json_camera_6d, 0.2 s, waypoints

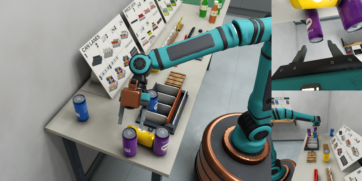R -19 124 907, -17 98 -9, 97 16 -18, 72. Camera 861, -1 -74 -67
{"arm": {"position": [-0.019, 0.124, 0.907], "rotation": [0.165, 0.118, 0.979, 0.971, 0.155, -0.183], "gripper": 0.072}}

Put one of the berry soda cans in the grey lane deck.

{"arm": {"position": [-0.021, 0.149, 0.916], "rotation": [0.166, 0.118, 0.979, 0.971, 0.155, -0.183], "gripper": 0.072}}
